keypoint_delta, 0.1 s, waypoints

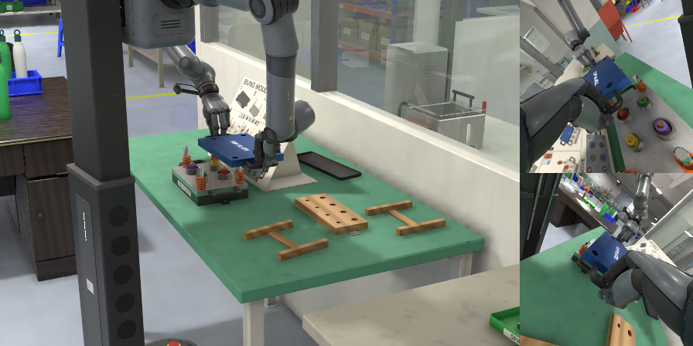R 8 665 1962, -11 98 19, -45 -21 87, 4, tips 17 37 123, 24 58 124, 6 58 124, -14 43 56. L -137 668 2251, 9 98 -19, -45 21 87, 4, tips 17 -40 123, 25 -60 125, 6 -61 124, -14 -43 56. Base. Camera 828, 0 33 94, 100 1 0

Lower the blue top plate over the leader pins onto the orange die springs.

R448496550496500503499502494t504528487i499485493m500486493r500500500 L451497555503500497500502505t506471486i499515494m500513494r500500500 B500500500
